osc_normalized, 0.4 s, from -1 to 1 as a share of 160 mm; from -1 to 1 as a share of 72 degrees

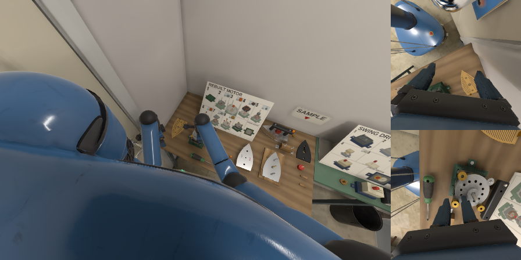R 413 139 106, 0 -1 -100, 92 39 -1, 27. L 298 351 157, 1 0 -100, 61 79 0, 94. Base. Camera 88 27 903, 41 19 -89, 42 -91 0

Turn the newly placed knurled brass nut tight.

[-0.001, 0.001, -0.002, 0.000, -0.001, 0.718, 0.42, 0.000, 0.000, 0.000, 0.000, 0.000, 0.000, -0.99, 0.000, 0.000, 0.000]
